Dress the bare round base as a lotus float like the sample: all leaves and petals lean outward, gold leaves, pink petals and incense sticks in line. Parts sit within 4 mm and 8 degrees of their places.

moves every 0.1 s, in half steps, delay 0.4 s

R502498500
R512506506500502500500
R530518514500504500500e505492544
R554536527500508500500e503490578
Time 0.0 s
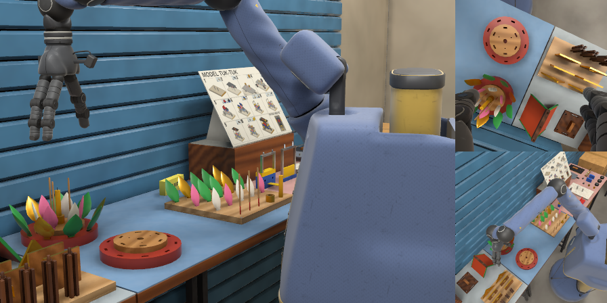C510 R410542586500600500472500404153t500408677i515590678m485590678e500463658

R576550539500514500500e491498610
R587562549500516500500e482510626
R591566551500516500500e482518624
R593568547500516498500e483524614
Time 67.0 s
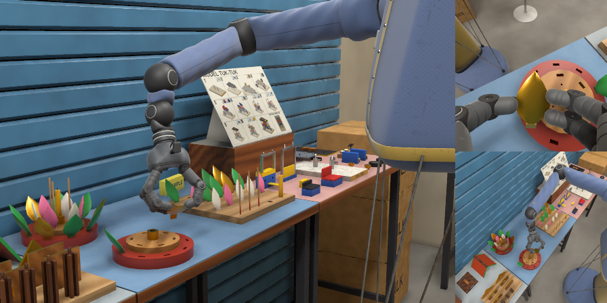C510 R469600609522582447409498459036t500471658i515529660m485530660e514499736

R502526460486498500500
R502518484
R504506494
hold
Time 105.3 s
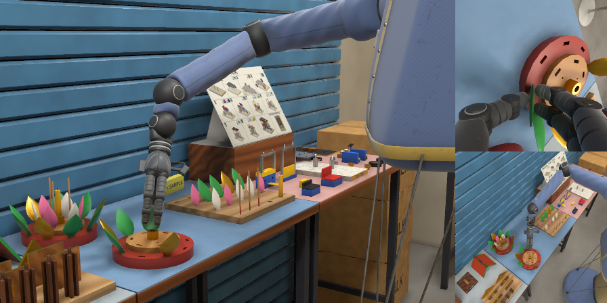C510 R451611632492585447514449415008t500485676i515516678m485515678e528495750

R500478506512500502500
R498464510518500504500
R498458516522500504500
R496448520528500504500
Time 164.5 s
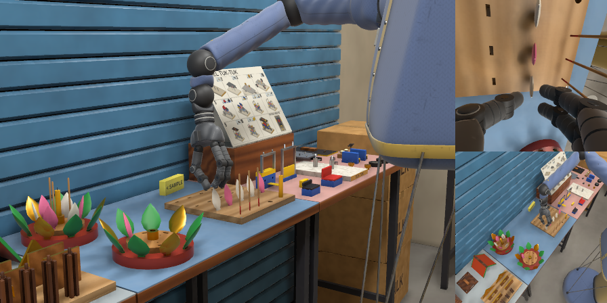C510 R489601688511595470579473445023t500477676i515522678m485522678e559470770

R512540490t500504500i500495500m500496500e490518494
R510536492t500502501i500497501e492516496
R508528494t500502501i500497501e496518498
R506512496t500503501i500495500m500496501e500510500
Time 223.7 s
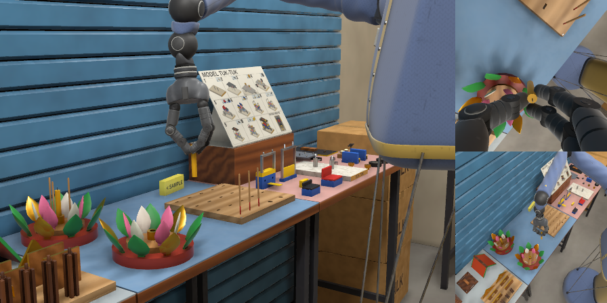C510 R476566636508599485599491495000t500486676i515513678m485503675e520447741

R447552433494488504500
R470544460496492504500
R488532480
R496516494
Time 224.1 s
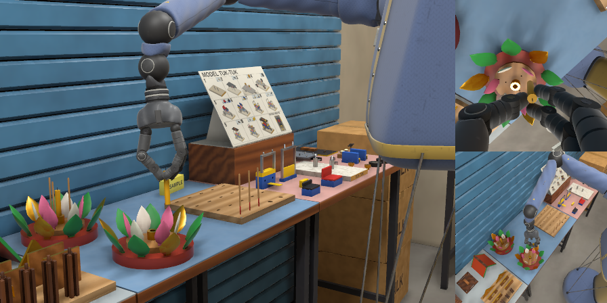C510 R460579616510598481599492508000t500486676i515513678m485503675e503455723

hold
hold
hold
hold
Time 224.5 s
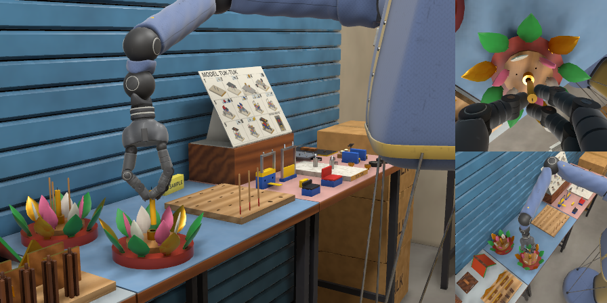C510 R454587608510597479599493513000t500486676i515513678m485503675e496462713

R504506498498500502500
R504514498496502504500
R504514498
R502508498
R500504502i500488495
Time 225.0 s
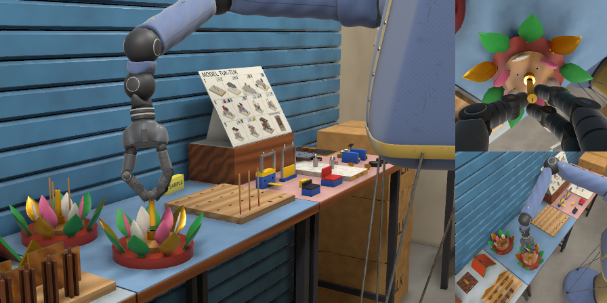C510 R454588608509597479599493513000t500486676i515513678m485503675e496462713

R500502502502500500500
R502500492514500502500
R504500476528500504500
R506502464536500506500
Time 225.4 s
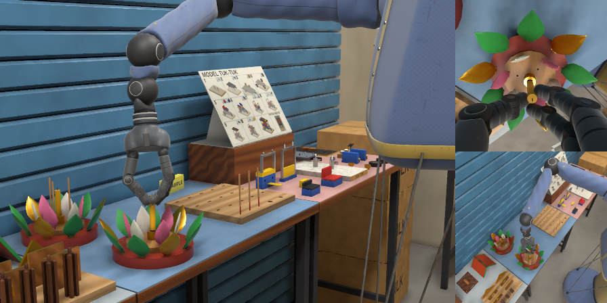C510 R454591608507597477599495512000t500486676i515513678m485503675e496465715

R506506464536500506500e448470377
R506504478524500504500
hold
hold
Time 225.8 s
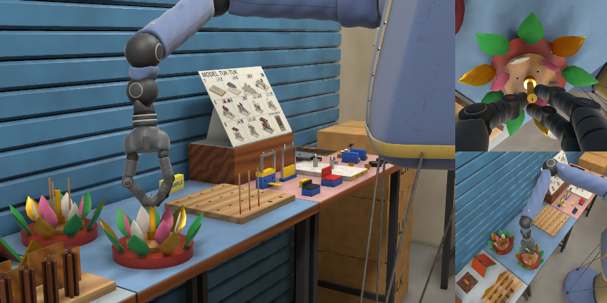C510 R454592607506599489599495512000t500486676i515513678m485503675e489461701

hold
hold
hold
R502498492
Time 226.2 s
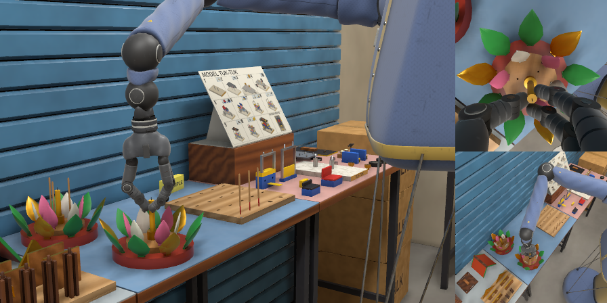C510 R454593603504600503599496511000t500486676i515513678m485503675e486458691

hold
R502498496
hold
hold
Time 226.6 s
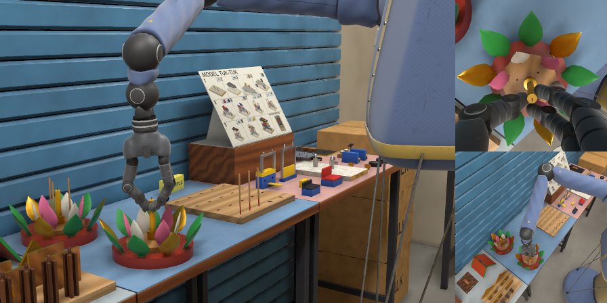C510 R455593604504600503599496511000t500486676i515513678m485503675e485458691

R502502498
R502508498t500504499i500491496
R502508498t500501500i500497499
R502506496t500499500i500501500m500501500
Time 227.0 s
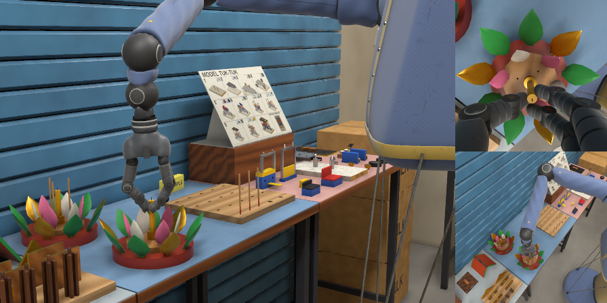C510 R455593603504600503599496511000t500486676i515513678m485503675e485458690

Rt500498500i500502500m500503500
Rt500497499i500503500m500504500
Rt500496500i500504500m500505501
Rt500490500i500510500m500516502
